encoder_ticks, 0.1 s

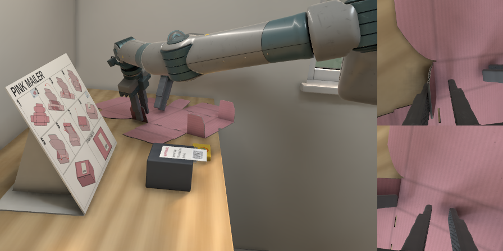R joints 66 24 -62 54 -95 80 -158, 769 -169 31, 0 42 -91, 0 -91 -42, 30. L joints 71 5 -74 45 88 -71 33, 770 -44 31, 0 -42 -91, -1 -91 42, 30. Torso joints 799. Base. Camera 37 1199 475, 38 -87 -31, -90 -43 8
2798,2323,1339,2660,971,2958,254,30,2858,2107,1206,2556,3044,1238,2424,30,799,0,0,2048

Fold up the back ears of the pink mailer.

2794,2320,1337,2654,968,2950,250,30,2853,2104,1205,2551,3040,1244,2421,30,799,0,0,2048
